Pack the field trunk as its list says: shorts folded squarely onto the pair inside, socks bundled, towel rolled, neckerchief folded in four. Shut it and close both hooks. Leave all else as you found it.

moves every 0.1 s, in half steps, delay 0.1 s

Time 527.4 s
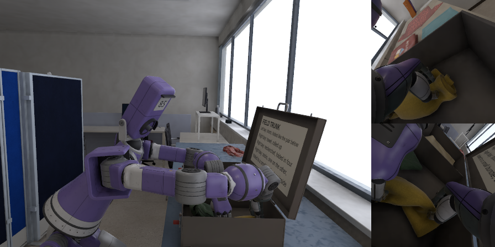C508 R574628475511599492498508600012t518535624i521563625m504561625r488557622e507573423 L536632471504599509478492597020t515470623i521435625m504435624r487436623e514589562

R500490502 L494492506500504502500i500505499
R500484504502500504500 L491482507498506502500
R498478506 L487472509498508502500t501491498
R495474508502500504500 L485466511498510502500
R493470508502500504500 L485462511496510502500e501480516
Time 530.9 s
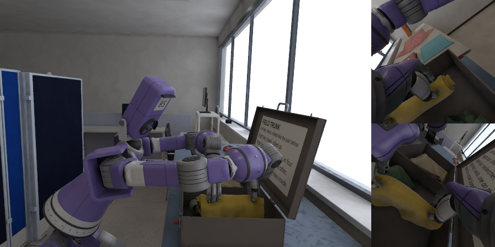C508 R570607481500600499497501600010t518536624i521562625m504560625r488556622e508565428 L527607480500600500498500600016t515468624i521437625m504437625r488439622e512569575

hold
hold
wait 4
R502504500502500500500 L498504502
R500510502504500500500 L500510502
R500516504506502498500 L500516504502500500500
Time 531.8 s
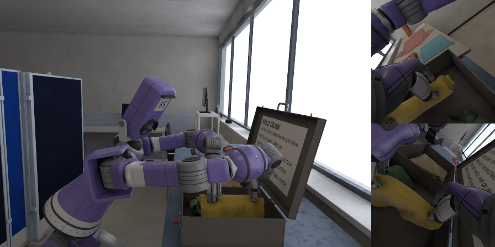C508 R570607481499600500497500600010t518536624i521562625m504560625r488556622e508566427 L527607480500600500498500600016t515468624i521437625m504437625r488439622e512566575

R500520504508502499500 L502520504
R498524502 L502524502502500500500e500502500
R498528496504500500500 L502524498r500502500
R499524488498500500500 L503520488
R501522482492500499500 L501520480496498498500
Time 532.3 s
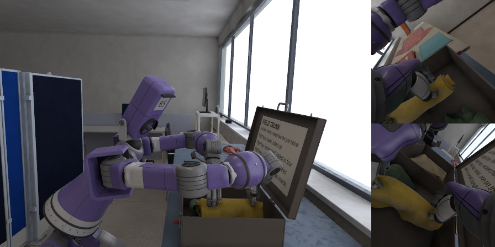C508 R570612481500600505498495600010t517536623i520562625m504560625r488556622e508569425 L528612480500600501498499600016t515468624i521437625m504437625r488440622e512568575

R502516478488500499500 L502518478
R502516478488500499500 L502516478494500498500
R501514480486500499500 L501514480494500498500
R501516484482500501500 L501514480492500497500
R501516484480500501500 L499518480492500497500
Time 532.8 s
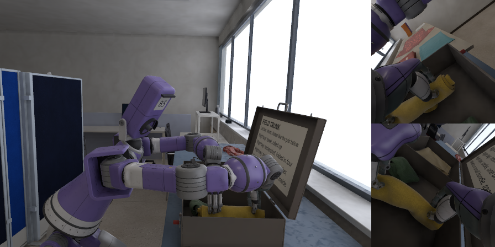C508 R570617476500600495498505600010t517536623i520561625m504560625r488556622e507570424 L528617475501600498497502600016t515468624i521437625m504437625r488440622e513571572

R501518482480500499500e505488508 L499518480492500495500
R501518482480500499500e503488508 L501518480492500495500
R501518484480500499500e505490510 L501518482492500495500
R501518484480500499500 L501518482492500497500
R501520484480500499500 L499520484492502497500
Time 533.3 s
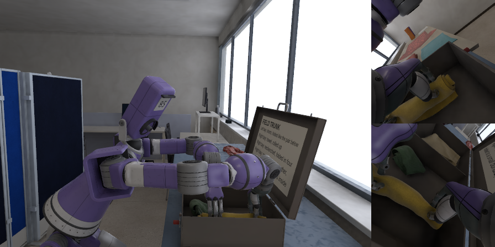C508 R570621470501597477498523597010t517536623i520561625m504560624r488556622e508567427 L529621469504599491497509600016t515468624i521437625m504437625r488440622e513575570

R501520486480500501500 L501520484492502497500
R501520488480500501500 L501520486492500499500
R503518490482500499500 L501518488492500499500
R503514492484500499500 L501514490492500499500
R500510496488500499500i500494499 L500510494
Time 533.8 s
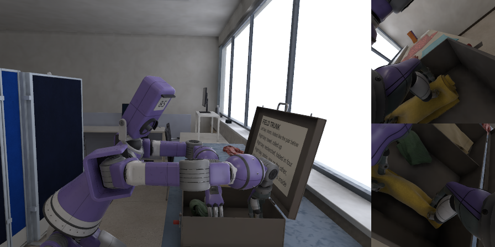C508 R571627466501592461498539592010t517536623i520561625m504560624r488556622e510567430 L529627465505599484498516599016t515468623i521437625m504437625r488440622e514581569

R500508498492500499500 L500506498
L500504498498500500500
R500502498t500509497
hold
Lt501491498
